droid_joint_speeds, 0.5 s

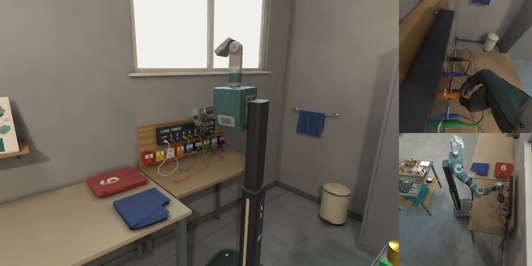R joints 71 51 -93 82 -127 86 -9, 589 -374 1012, 47 -2 -88, -52 -82 -25, 6, tips 15 35 124, 24 55 125, 7 57 125, -10 40 64, -21 40 58. Torso joints 887. Base. Camera -599 1146 1556, 59 -76 -26, -79 -61 0

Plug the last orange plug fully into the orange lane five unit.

[0.08, 0.07, -0.06, 0.13, 0.04, 0.04, 0.04, 0.70, 0.002, -0.007, 0.000, -0.003, 0.013, -0.002, 0.000, 0.005, 0.000, 0.000, 0.000, 0.000, 0.000, 0.000, 0.000, -0.003, 0.000, 0.000, -0.003]
